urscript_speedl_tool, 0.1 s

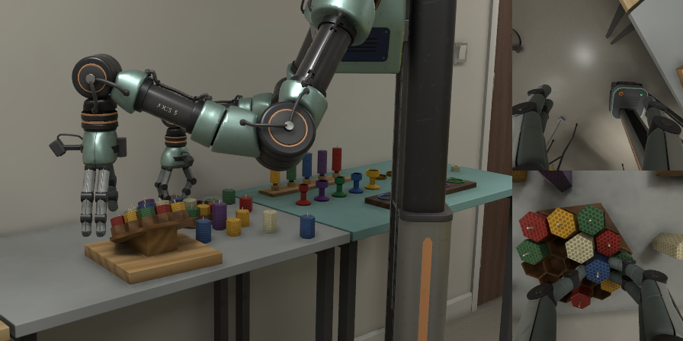R -217 542 2075, 0 100 0, -79 0 -62, 29, tips 0 -23 145, 12 23 146, -12 23 146. L -256 360 1261, 0 100 0, 3 0 100, 126, tips 0 75 145, 12 -74 147, -12 -74 147. Base. Camera 608, 0 22 98, 100 -1 0

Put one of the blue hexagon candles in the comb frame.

speedl(in_tool([-0.001, 0.000, -0.019, 0.00, 0.00, 0.00]), a=5) # right
rq_move(189) # right
set_thumb([0.000, -0.015, 0.002]) # right
set_index([0.000, 0.010, 0.000]) # right
set_middle([0.000, 0.020, 0.000]) # right
speedl(in_tool([0.000, 0.000, 0.000, 0.00, 0.00, 0.00]), a=5) # left
rq_move(0) # left
set_thumb([0.000, 0.000, 0.000]) # left
set_index([0.000, 0.000, 0.000]) # left
set_middle([0.000, 0.000, 0.000]) # left
set_base([0.000, 0.000, 0.00])
